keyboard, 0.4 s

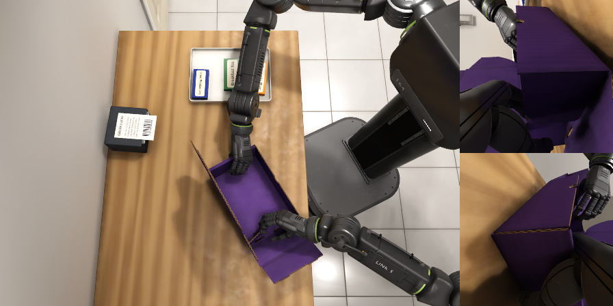R 10 1036 246, -45 83 -33, 44 -12 -89, 23, tips 13 21 104, 18 57 105, 3 57 105, -10 58 102, -23 60 92. L 105 978 44, -62 65 -43, 62 7 -78, 28, tips 12 -22 104, 18 -62 106, 3 -63 107, -10 -52 99, -23 -58 92. Base. Camera 1056, 0 96 26, 100 0 0

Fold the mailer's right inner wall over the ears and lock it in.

R> w1 x1 L> d7 r39 s1 i10 e2 l12 z31 thumb 0 23 0 index -1 -26 -2 middle 1 -24 -2 ring 3 -27 -5 little 0 -19 -1
